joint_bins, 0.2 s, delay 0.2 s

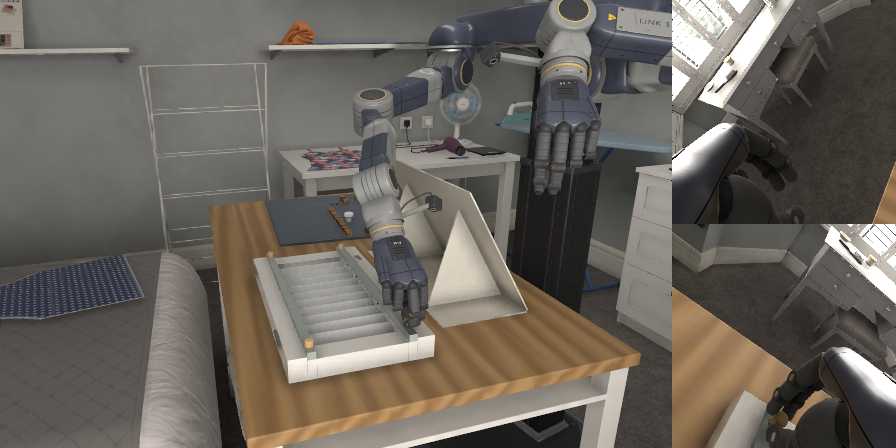R joints -19 74 -100 34 -67 39 143, 512 228 73, -3 1 -100, 21 98 0, 8, tips 15 34 124, 24 55 126, 6 59 126, -10 42 56, -22 42 51. L joints 85 97 -74 122 67 -94 80, 398 379 326, 0 0 -100, -70 -71 0, 21, tips 14 -29 124, 24 -65 126, 6 -65 125, -10 -40 66, -21 -39 60. Torso joints 638. Base. Camera 966 837 490, -44 -84 -31, -88 47 -2

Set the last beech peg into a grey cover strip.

128 128 128 128 128 128 128 59 128 124 128 128 134 128 128 132 128 128 128 131 128 127 129 128 128 128 128 128 128 128 57 128 128 128 128 128 128 128 128 128 128 128 128 128 128 128 128 128 128 128
